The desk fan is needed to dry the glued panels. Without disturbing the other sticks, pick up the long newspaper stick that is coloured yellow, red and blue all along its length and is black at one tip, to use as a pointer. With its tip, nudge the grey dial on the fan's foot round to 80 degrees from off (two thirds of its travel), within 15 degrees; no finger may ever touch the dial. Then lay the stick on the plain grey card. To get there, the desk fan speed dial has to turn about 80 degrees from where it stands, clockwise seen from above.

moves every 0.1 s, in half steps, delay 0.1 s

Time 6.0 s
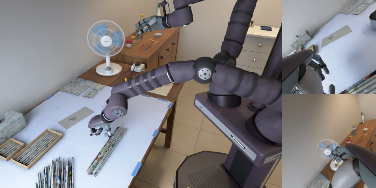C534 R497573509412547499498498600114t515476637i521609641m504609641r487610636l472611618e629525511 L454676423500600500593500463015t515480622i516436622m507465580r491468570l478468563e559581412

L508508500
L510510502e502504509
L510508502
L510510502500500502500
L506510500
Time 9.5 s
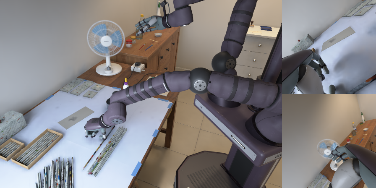C534 R497573509412547499498498600114t515476637i521609641m504609641r487610636l472611618e629525511 L445684428487599505592513463015t515481621i516436622m507465580r491468570l478468563e556593411

L481498510
L484498508
L486498505
hold
L496494501
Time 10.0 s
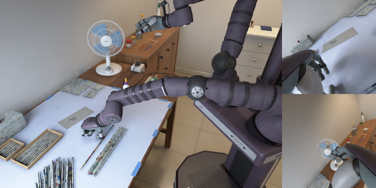C534 R497573509412547499498498600114t515476637i521609641m504609641r487610636l472611618e629525511 L441684430487599505592514463015t515481621i516436622m507465580r491468570l478468563e556600411

L502480499500500500500
L511468497499500498500t500495500i500504500
L530464489498500493500
L550470482495500486500i500505500
L563482479494500484500i500504500
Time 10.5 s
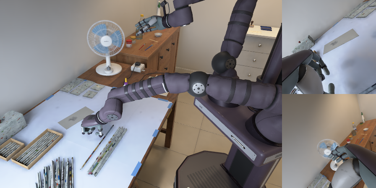C534 R497573509412547499498498600114t515476637i521609641m504609641r487610636l472611618e629525511 L444679428490599504592511463009t516476621i516440622m507465580r491468570l478468563e557592412

L564494477494500482500t500499500
L552506482495500486500t500498500
L536514486496502491500t501500500i500502499l500500499
L520512493t501494499i502508497m500500497r500500497l500500497
Lt500499500i500502499m499500500r500500499l500500499
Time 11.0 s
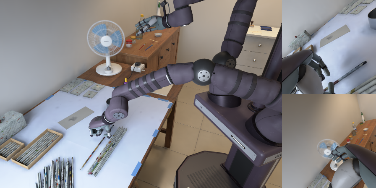C534 R497573509412547499498498600114t515476637i521609641m504609641r487610636l472611618e629525511 L455680425499600500592501462004t516474621i517444622m507465579r491468570l478468562e559583412

L504500499500500498500t501494499i501506498m500500498r500500498l500500498
Lt500502501i499496502m500500502r500500502l500500502
hold
hold
L500500502500498500500
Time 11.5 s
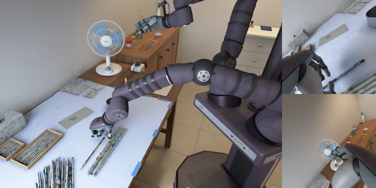C534 R497573509412547499498498600114t515476637i521609641m504609641r487610636l472611618e629525511 L455680425500600501592500462004t516473622i517443623m507465580r491468570l478468563e558583412

L497504503498496500500
L497508503
L500510502
L500510500
L502512499
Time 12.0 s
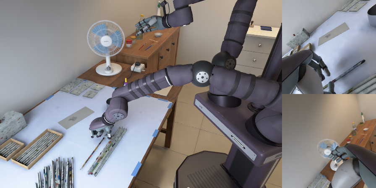C534 R497573509412547499498498600114t515476637i521609641m504609641r487610636l472611618e629525511 L454682425500600500593499463004t516474622i516443623m507465580r491468570l478468563e558586414

L502512499
L502512499
L502512499
L502512499
hold
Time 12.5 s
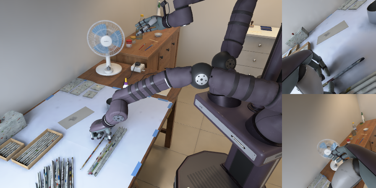C534 R497572509412547499498498600114t515476637i521609641m504609641r487610636l472611618e629525511 L454685425500600500593500463004t516474621i517443622m507465580r491468570l478468563e558588413

L502498499
hold
Li499499501
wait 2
L502498499i499498501
Lt500495500i500504501
Lt501495500
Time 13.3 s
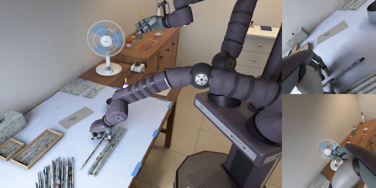C534 R497573509412547499498498600114t515476637i521609641m504609641r487610636l472611618e629525511 L454685425500600500593500463004t516474622i516443622m507465580r491468570l478468563e558588413

Li501505500
Li501505500
Lt500499500i501505500
Lt499503500i500505500
Lt499504500i500505500
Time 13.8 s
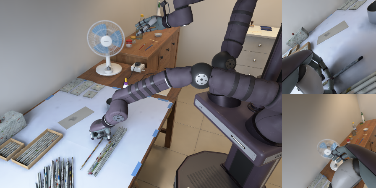C534 R497573509412547499498498600114t515476637i521609641m504609641r487610636l472611618e629525511 L454685425500600500593500463000t517468622i518450623m507465580r491468570l478468563e558588413

Lt500499499i500502499m500499499r500500499l500500499
L502500499m500500497r500500497l500500497
Lt500496499i500501499m500500496r500500496
Lm500500496r500500496l500500497
Lt500498500m500500497r500499497l500499497
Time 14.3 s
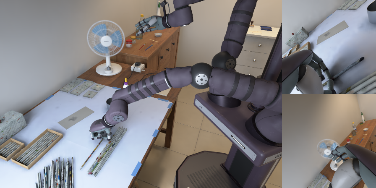C534 R497573509412547499498498600114t515476637i521609641m504609641r487610636l472611618e629525511 L454685425500600500593500463000t517469621i517452622m507465576r491468567l478468560e558588413

Lm500499497r500499497
Ll500499498
R500498494500498498500t500509502i500489500m500489500r500489500l501493503 L502494499
R496500484503496495500t500511502i500488500m500488500r500488500l501490502 L502482499
R491500471507492489500t500511502i500488500m500488500r500488500l500490502 L502462500500500502500
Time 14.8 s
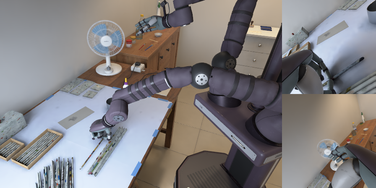C534 R497573509412548499497497600107t515481639i521603641m504603641r487604636l472607620e628525511 L454685425500600500593499463000t516469621i517452623m507464573r491467563l478467557e558587413

R485502459508490485500t500513500i500488500m500488500r500488500l500489500 L500442502497502503500t501497500i501503499
R481502452511488482500t500512500i500488500m500488500r500488500l500489500 L501430502492506506500
R477504445512486478500t500511500i500488500m500488500r500488500l500489500 L501424504485510509500
R472504437515484475500t500511500i500488500m500488500r500488500l500489500 L502430509476514513500
R469504433515482475500t500511500i500488500m500488500r500488500l500489500 L501444513471518517500
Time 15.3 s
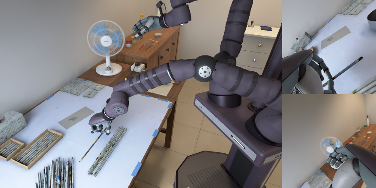C534 R493574499419559496488491599070t515499640i521584641m504584641r488585636l473588621e620523511 L454672425496600494592501460000t517468622i518452623m507464573r491467563l478467557e562578417

R470506431515482473500t500510500i500488500m500488500r500488500l500489500 L501460513468520521500
R468506428513482472500t500507500i500489500m500489500r500489500l500489500 L501470513466522522500
R469506426513482472500t500505500i500495500m500495500r500495500l500496500 L503474513466522522500
R468506428515482473500t500505500i500496500m500496500r500496500l500495500 L503474513467522525500
R468506428515480473500t500499500i500499500m500499500 L503474513469520525500
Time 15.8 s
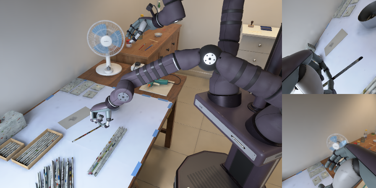C534 R486577484434575493473485595041t515512640i521568641m504569641r488569636l473574621e605521508 L453664427479594473584503446000t517468622i518452623m507464573r491467563l478467557e568573427

R468506428515480473500t500504499i500494498m500496499 L501474511468520527500
R466506428515480473500t500502500i500499500m500499500 L501476511470520528500
R466506428515482475500t500511499i500495499m500497499 L503478511472520530500
R467506426515482475500t500502500i500503501m500501500 L503478511474520531500
R467508426515482473500 L504480509473520533500
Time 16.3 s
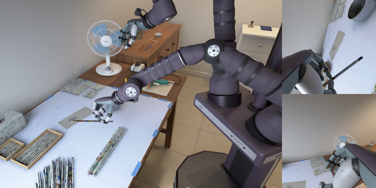C534 R480579469452587494456482588030t515519639i521564640m504565640r488567636l473571621e589521502 L452658429455579458574506433000t517468622i518452623m507464573r491467563l478467557e575571436

R467508426515482473500 L502480509475520533500
R467508426515482473500i500501500 L502484509477520535500
R467508426513482472500 L502482509481520536500e513510522
R466508428513480472500 L502486509482520539500e508516518
R467508426515480473500 L502486509485520537500e502520515
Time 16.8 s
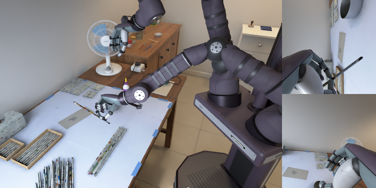C534 R473582453472596500441483579034t515517639i521567640m504567640r488567636l473571621e571524493 L450654431431557455560511421000t517468622i518452623m507464573r491467563l478467557e578572442

R469508426515480475500 L502490507486520540500e500530516
R469510426515482475500 L502488507488520540500e497536514
R467510426515482475500 L502492507490520541500
R467510426515482473500 L500492506492520539500
R467510426515482473500 L500494506494520540500
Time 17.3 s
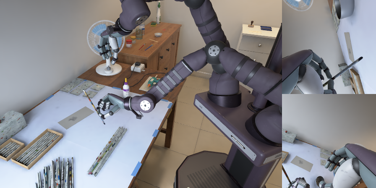C534 R466584438492599508428488568034t515517639i521567640m504567640r488567636l473571621e554532479 L449650434412530463544518412000t517468622i518452623m507464573r491467563l478467557e578580445

R468510428513484474500 L501494504494520540500
R471510433512484476500 L500496506496520540500
R475514444511486480500 L500496506497520536500
R480524458510488484500 L499498504498518533500
R483532475507492489500 L501496502497514528500
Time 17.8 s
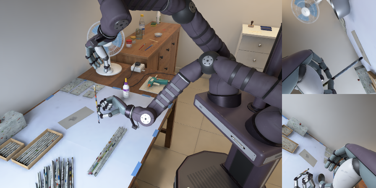C534 R460587424509598518419497558034t515517639i521567640m504567640r488567636l473571621e542545462 L448648436403503476524524406000t517468622i518452623m507464573r491467563l478467557e574592444

R490534489 L501498502499510522500
R496528499500498498500 L501496502498508516500
hold
hold
hold
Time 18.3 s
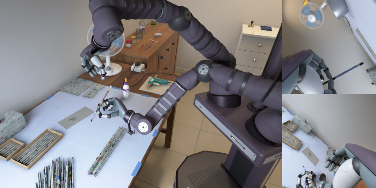C534 R458593423512597520417499556034t515517639i521567640m504567640r488567636l473571621e540547461 L448647437402490482515525404000t517468622i518452623m507464573r491467563l478467557e572598443

R502498499 L502498499
hold
hold
R505496497 Lt499497498i500502499
hold
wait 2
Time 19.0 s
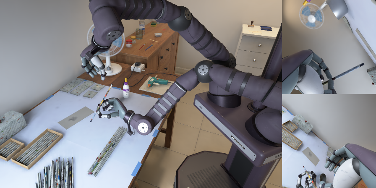C534 R458593422512597520417499556034t515517639i521567640m504567640r488567636l473571621e540547461 L448647437402489482514525404000t517468622i518452623m507464573r491467563l478467557e572598443

hold
R510502502501494504500
R519506505502488507500
R529510507501480511500
R537514509503476513500
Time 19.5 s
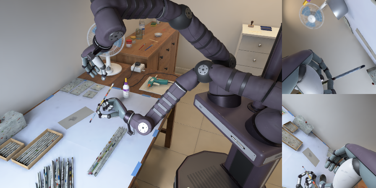C534 R460594423509597521415496552034t515517639i521567640m504567640r488567636l473571621e543543465 L448647437402489482514525404000t517468621i518452623m507464573r491467563l478467557e572598443

R541518510502472515500
R545522511504468517500
R544528513504468517500
R539538518504468517500
R526556519502468515500
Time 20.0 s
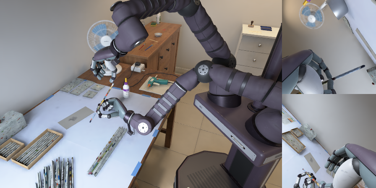C534 R467599426492597524407484532034t515517639i521567640m504567640r488567636l473571621e553533478 L448647437402489482514525404000t517468621i518452623m507464573r491467563l478467557e572598443

R513574522502470515500
R495590521501478511500
R479594519502486507500t500504500i500495500m500496500r500495500l500494500
R465592516501492504500
R462586513t500504500i500495500m500496500r500495500l500494500
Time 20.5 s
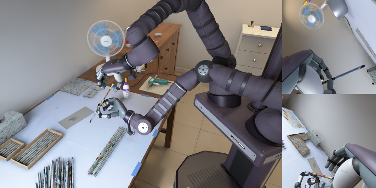C534 R466616430480595523404476515030t515519639i521564641m504565640r488565636l473568621e553534482 L448647437402489482514525404000t517468621i518452623m507464573r491467563l478467557e572598443

R464574512t500504500i500497500m500496500r500497500
R468562511t500502500i500499500m500500501
R475544508t500503500i500498500m500499500
R484530504t500501500i500499500
R491516502t500503499i500498499m500498499
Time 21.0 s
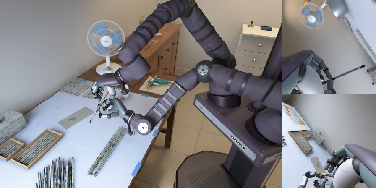C534 R458631433479595523404475514022t515524639i521560640m504562640r488561636l473564621e546539479 L448647437402490482514525404000t517468621i518452623m507464573r491467563l478467557e572598443

Rt500501500i500499500m500499500
Rt500499500i500501500
Rt500503501i500497501m500496501r500495500l500494500
Ri500496500
Rt500504500i500495500m500495500r500495500l500494500
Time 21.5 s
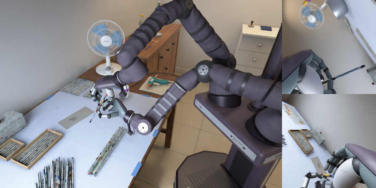C534 R457632433478595523404475514017t515526640i521558641m504559641r487558636l473561621e545540479 L448647437402489482514525404000t517468621i518452623m507464573r491467563l478467557e572598443

Rt500505500i500495500m500494500r500495500l500494500
Ri500495500m500494500r500495500l500494500 Lt500498500i500503498
Rt500504500i500495500m500495500r500495500l500494499
Rt499504500i500495500m500494500r500495500l500495499
Rt499505500i500495500m500495500r500495500
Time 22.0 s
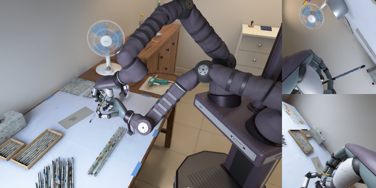C534 R457632433478595523404475514003t516532640i521550641m504550641r487550636l473551621e545540479 L448647437402489482514525404000t517468622i517452623m507464573r491467563l478467557e572598443

Rt500502500i500496500l500498500
Rt500503499i500499499m500500499r500495500l500497500
Rr500497500
Rt500506499i500497499m500497499r500497500l500496500
Rm500497499
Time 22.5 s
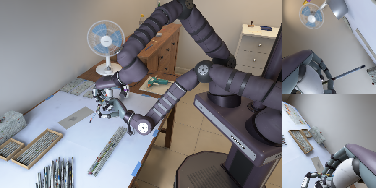C534 R457632433479595523404475514000t515534640i521547640m504548641r487544636l473547620e545540479 L448647437402489482514525404000t517468622i517452623m507464573r491467563l478467557e572598443

hold
Lt500498499
Lt500499500i500501500
Lt500501500i500499500
Lt500504500i500497500
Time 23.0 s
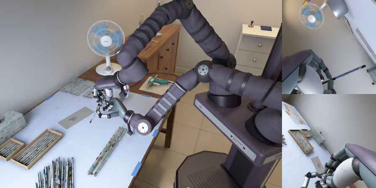C534 R457632433479595523404475514000t515536640i521545640m504547641r487543636l473544620e545540479 L448647437402489482514525404000t517468622i517452624m507464573r491467563l478467557e572598443

Lt499506501i499494499
Lt499513501i498484500m500500503r500501503l500501503
Rt500504498i499498499m500497499 Lt499510501i498487500r500501505l500501504
Lt499506499r500501505l500501504
Li500498499m500501504r500500503l500500503
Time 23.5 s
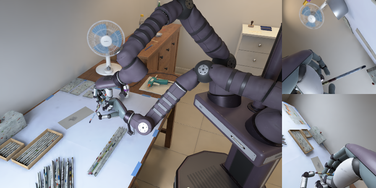C534 R457632433478595523404475514000t515536640i521546641m504546641r487543636l473544620e545540479 L448647437402489482514525404015t516481623i515437623m507464575r491468567l478468560e572598443

Lm500501504r500500502l500500502
hold
hold
L524500502
L549502502502500499500
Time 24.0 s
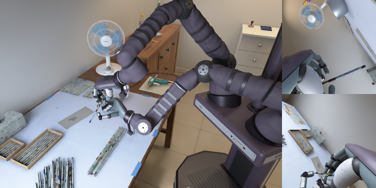C534 R457632433478595523404475514000t515536639i521546641m504546641r487543636l473544620e545540479 L448647437402489482514525404015t515481622i516436622m507465579r491468570l478468562e572598443

R503494503496504501500 L577500497507498496500
R504488509491508504500 L589496483515498491500
R504482517486512507500 L589490458522496487500e528446519
R504478524482514508500 L582484436532494481500e519436505
R506474534475520510500 L571480421537492476500
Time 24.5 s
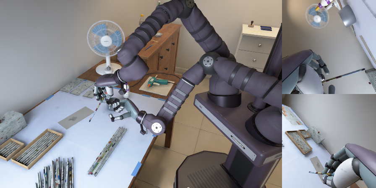C534 R457630435477596517406474521000t515536639i521546641m504546641r487543636l473544620e547538481 L466647432402499480518535408015t515481622i516436622m507465579r491468570l478468562e578588448

R508474543470522511500 L564476415539492475500
R513474557468526513500 L559476412539494475500
R517476566468526515500 L559476412539494475500
R523480574466528514500 L557476411539494475500
R527484581466528514500 L557476411539492475500
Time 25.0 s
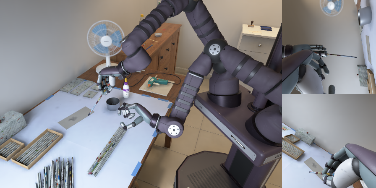C534 R459625447469595499415473544000t515536639i521546641m504546641r487543636l473544620e556532490 L479644413405524479531555423015t515481622i516436622m507465579r491468570l478468562e578571441

R530486586466528514500 L557476411539492475500e499432446
R531488590466528514500 L557476411539492475500e500434442
R532490595466528514500 L557478413539494477500e500438440
R534492597466528514500 L552478416536494478500
R534496603466528514500 L547482425532496479500
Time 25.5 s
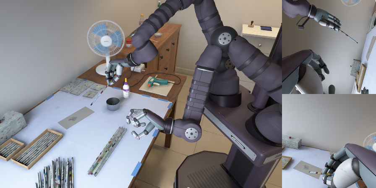C534 R465623466457589482429479567000t515536639i521546641m504546641r487543636l473544620e569527499 L491641395413546484546568443015t515481622i516436622m507465579r491468570l478468562e578557428

R536500610466528514500 L541484436527496482500
R538504619466526514500 L533488449522496485500
R541508626466526514500 L524490461517496490500
R540512629468524513500 L516492475510498494500
R540516629470524511500 L507496487505500497500
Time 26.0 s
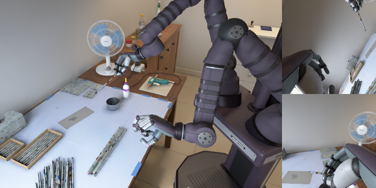C534 R471624491444577470445492583000t515536639i521546641m504546641r487543636l473544620e581524505 L498639385418557490554571455015t515481622i516436622m507465579r491468570l478468562e579549418

R540520629475522510500
R538524629475520510500
R538526627477520509500 L502498499
R538526627477518509500
R538526627479518509500
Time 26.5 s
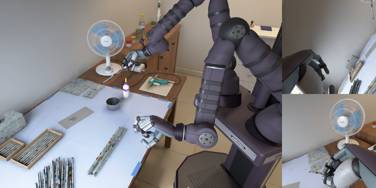C534 R479629519434567466458506591000t515536639i521546641m504546641r487543636l473544620e586523508 L498639384419557491555571456015t515481622i516436622m507465579r491468570l478468562e579548418

R538528629479518509500
R536528627479518509500
R535526626479518509500
R535526624479518511500
R537526625477518511500
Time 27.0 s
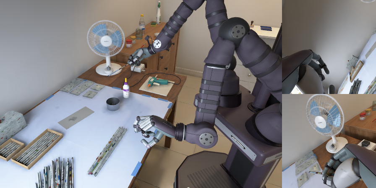C534 R485634547426557465470518594000t515536639i521546641m504546641r487543636l473544620e581526512 L498639384419557491555571456015t515481622i516436622m507465579r491468570l478468562e579548418

R537526625477518511500
R536526627477518509500
R536526627479518509500
R536528627479518509500
R527530622481518510500
